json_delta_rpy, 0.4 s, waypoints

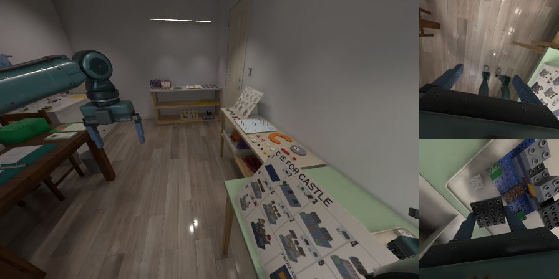R 157 -516 101, 1 -1 -100, -40 -92 0, 63. L 533 184 345, 0 0 -100, 0 -100 0, 110. Base. Camera 118 -16 571, 85 -16 -51, -19 -98 0

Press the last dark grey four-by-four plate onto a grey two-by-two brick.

{"right": {"position": {"x": 26.2, "y": -76.8, "z": 30.3}, "rotation": {"roll": -0.1, "pitch": 0.2, "yaw": 12.8}, "grip": 0.48}, "left": {"position": {"x": 0.1, "y": -0.3, "z": 0.0}}, "base": {"forward": -0.2, "left": 0.0, "turn_left": 0.0}}
